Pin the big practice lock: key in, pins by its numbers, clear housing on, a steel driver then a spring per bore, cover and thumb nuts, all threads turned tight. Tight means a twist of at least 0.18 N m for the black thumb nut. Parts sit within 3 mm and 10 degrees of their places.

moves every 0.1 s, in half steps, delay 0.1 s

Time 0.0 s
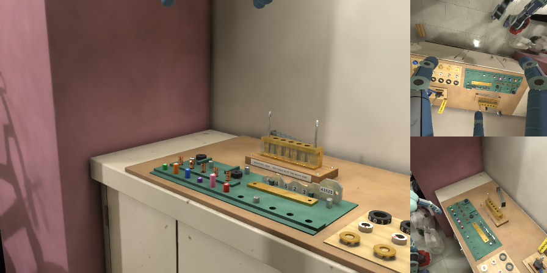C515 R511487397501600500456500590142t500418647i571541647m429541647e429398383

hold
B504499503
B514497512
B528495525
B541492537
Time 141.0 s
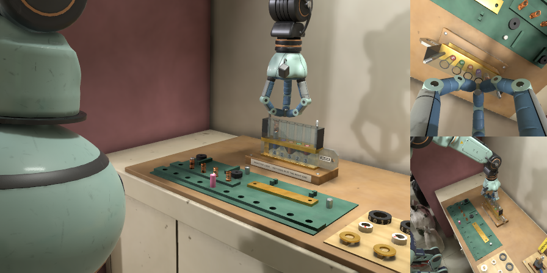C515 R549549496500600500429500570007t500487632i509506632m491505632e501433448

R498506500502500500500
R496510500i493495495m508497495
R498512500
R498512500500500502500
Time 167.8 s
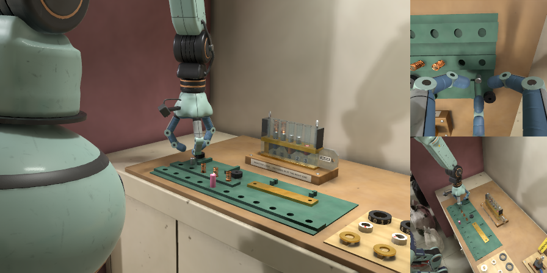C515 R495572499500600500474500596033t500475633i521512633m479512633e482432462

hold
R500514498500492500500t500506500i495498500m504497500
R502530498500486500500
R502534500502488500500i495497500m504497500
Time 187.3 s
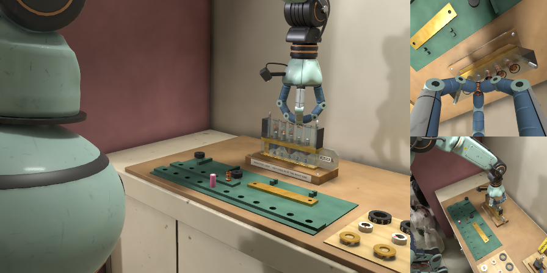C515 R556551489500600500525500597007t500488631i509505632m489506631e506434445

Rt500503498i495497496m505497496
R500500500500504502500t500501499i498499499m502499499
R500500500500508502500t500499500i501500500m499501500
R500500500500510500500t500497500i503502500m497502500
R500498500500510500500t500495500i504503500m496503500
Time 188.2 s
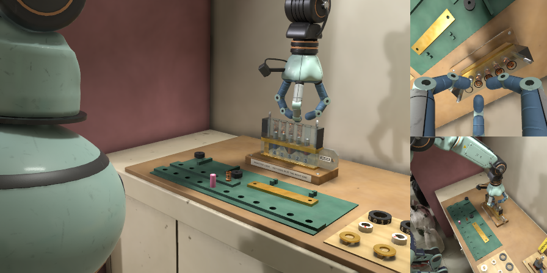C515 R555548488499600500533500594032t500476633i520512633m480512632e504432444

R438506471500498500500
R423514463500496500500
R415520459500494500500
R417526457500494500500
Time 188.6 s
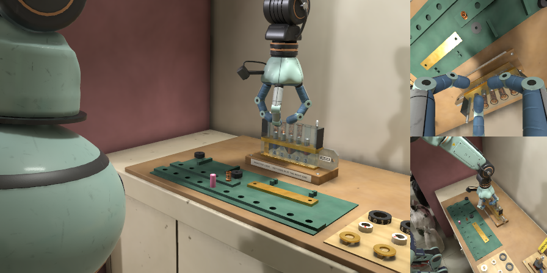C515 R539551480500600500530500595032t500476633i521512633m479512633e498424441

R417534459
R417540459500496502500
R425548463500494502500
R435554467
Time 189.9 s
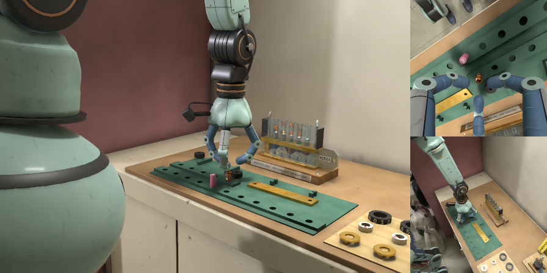C515 R515570468500600500525500597032t500476633i521512633m479512633e496426445

R500530502498500500500
R502534502t500505500i496498500m504498500
R500530500t500504500i495498500m505498500
R500518500t500503500i496498500m505498500
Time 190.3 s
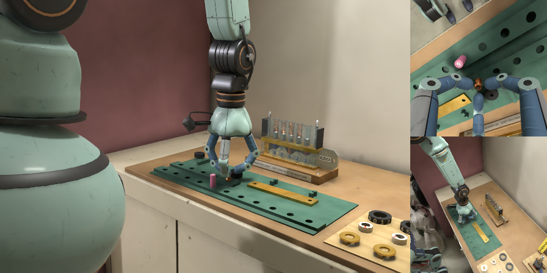C515 R516576468500600499525501597021t500482633i516509633m484509633e499431449

R500508500t500504500i496497500m504497500
Rt500504500i496497500m504497500
Rt500504500i496497500m504497500
Rt500504500i495498500m505498500
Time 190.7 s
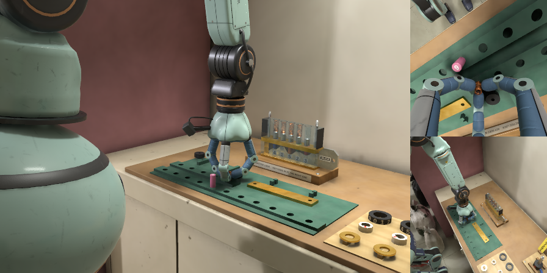C515 R516577468500600500525500597010t500487633i511506633m489506633e499432449

Rt500500499i499500499m501500499
Rt500502498i496498497m504498497
Rt500504496i494496494m507496494
R500498500t500506496i492495494m508495494
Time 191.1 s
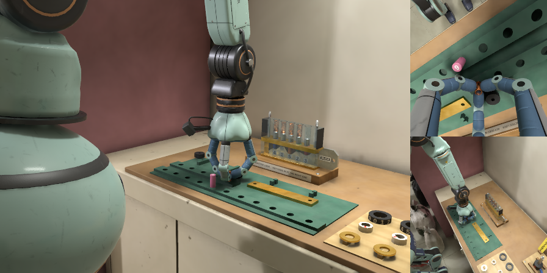C515 R516577468500600500525500597008t500488632i510506632m490506632e499432449

R502480500
R506458502i493496495m507496495
R524438508
R544430515
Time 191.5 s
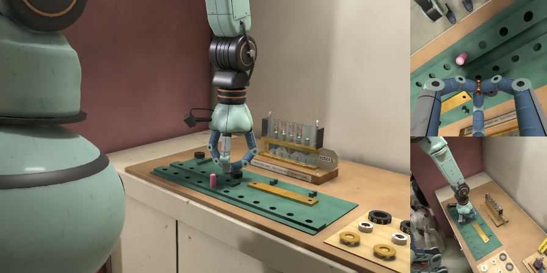C515 R517571468500600500525500597007t500488632i510505632m490505632e498429447

R564428523
R576434527
R584440529
R588448529
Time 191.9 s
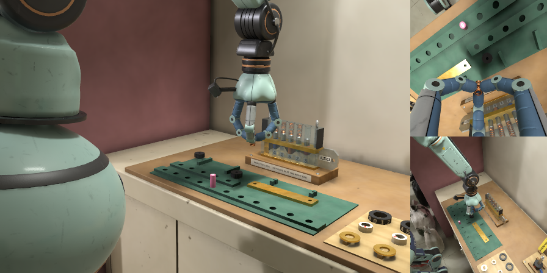C515 R531556473500600500525500597007t500488632i510505632m490505632e496422441

R591454532
R593460534
R589470531
R582482527
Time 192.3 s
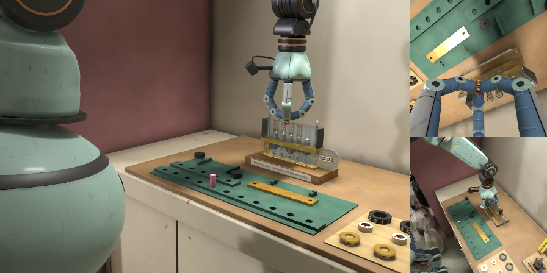C515 R553546481499600499525501597007t500488632i510505632m490505632e503427440

R558500521502502498500
R534512513
R514510504
hold
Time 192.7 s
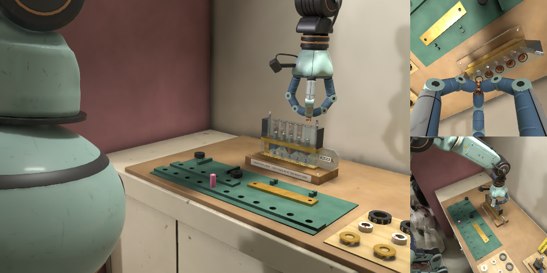C515 R561546485500600500526500597007t500488632i510505632m490505632e506432441

R500500500
hold
R500502500
R498506502500498500500
R496510502
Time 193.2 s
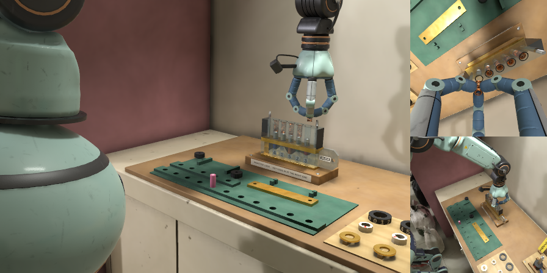C515 R561547485500600500526500597007t500488632i510505632m490505632e507433442

R498512502
R500512500
R500514500
R500516500
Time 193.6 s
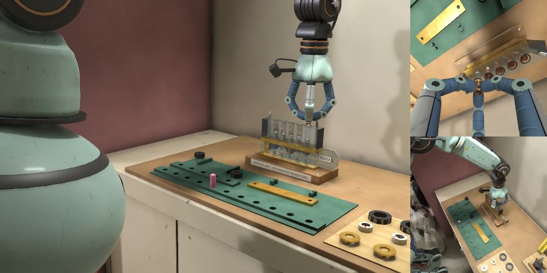C515 R561549485500600500525500597007t500488632i510505632m490505632e507434442

R500512500
hold
hold
hold
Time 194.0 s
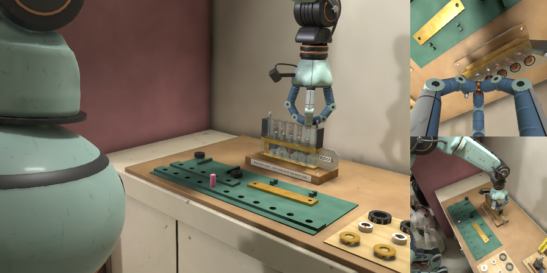C515 R561551485500600500525500597007t500488632i510505632m490505632e508435443

Rt500502499i496498498m504498498
Rt500501500i499500500m501500500
Rt500498500i502501500m498501500
Rt500496500i504502500m496502500
Rt500491499i507504499m492505499
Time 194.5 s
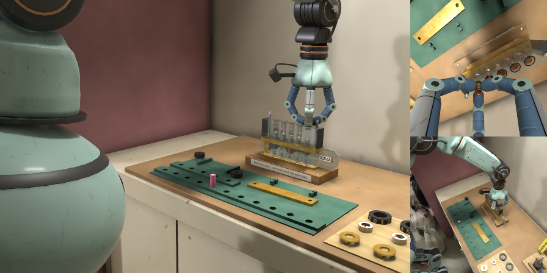C515 R561551485500600500525500597011t500486632i512506632m488506632e508435443

Rt500492500i507504500
Rt500495500m495503500
Rt500499501i502502501
hold
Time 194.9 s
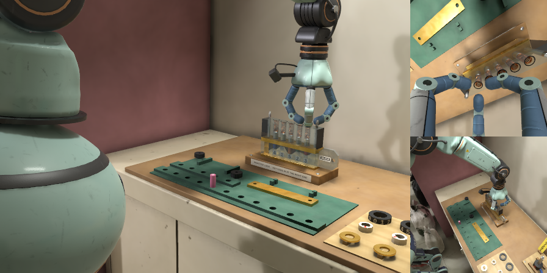C515 R561551485500600500525500597026t500478632i518510632m482510632e508435443

hold
hold
R498478498t500492500i507504500m493504501
R496456496500508500500
R492452488498540500500
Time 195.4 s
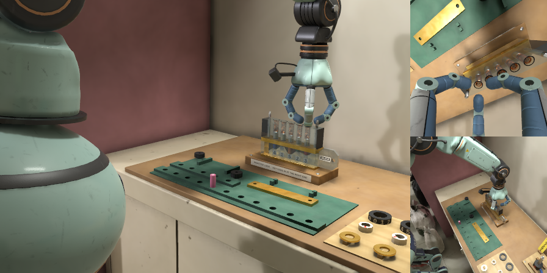C515 R561548485500600500526500597034t500475633i521512633m479512633e506432441

R488462478498572500500
R482478470500588500500
R477494464500592500500
R475508462498592500500
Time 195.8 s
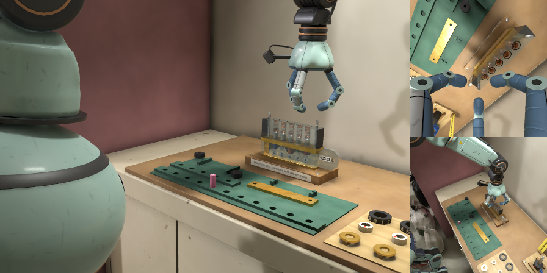C515 R557542479500600500572500570043t500471633i525515633m475514633e503425437

R477514464498592500500
R479520466498592500500
R479522466500592500500
R479526468500592500500
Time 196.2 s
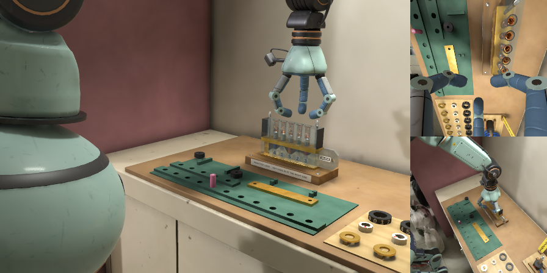C515 R553544472500600500599500516043t500471633i525515633m475514633e502423435

R481528468498594500500
R482528470498592498500
R480530470498594498500
R480532470500592500500
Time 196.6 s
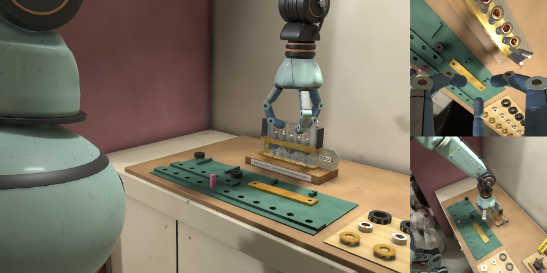C515 R548551464500600500582500442043t500471633i525515633m475514633e503422434

R482532472500592500500
R482534474498592500500
R482536474498592500500
R484536476498592498500
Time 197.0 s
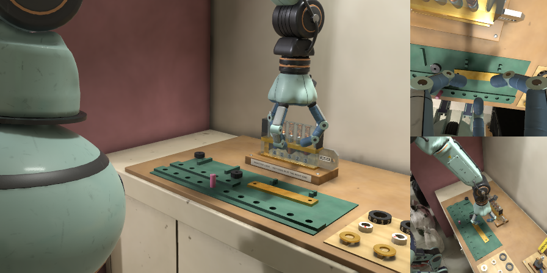C515 R545557459499600500534500406043t500471633i525515633m475514633e504423433

R486536478498594498500
R486540478500594498500
R488540480500588498500
R490544486500568500500
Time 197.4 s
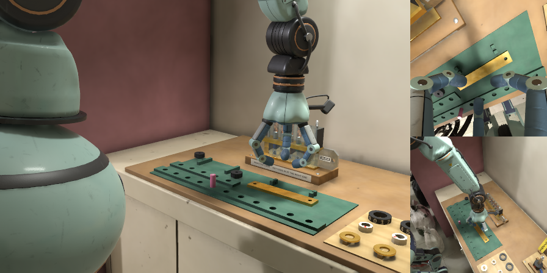C515 R542567453500600500458500409043t500471633i525515633m475514633e508428434

R492544490500544500500
R496528494498522500500
R498510498
R498500500500500500500
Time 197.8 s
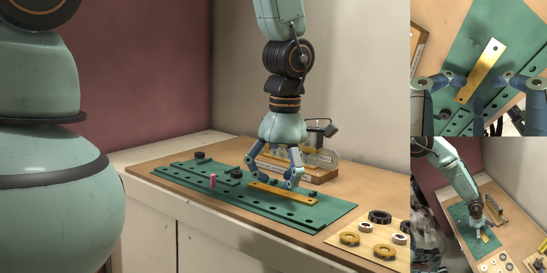C515 R541574451499600499434499425043t500471633i525515633m475514633e511432435

hold
hold
R502510500
R502520500
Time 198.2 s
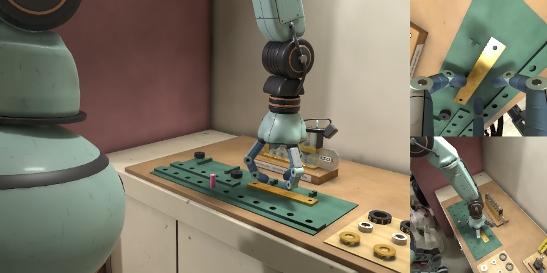C515 R540574451500600500434499425043t500471633i525515633m475514633e511433435

R502524500502500498500
R502522502
R500518500500500500500
R500514500
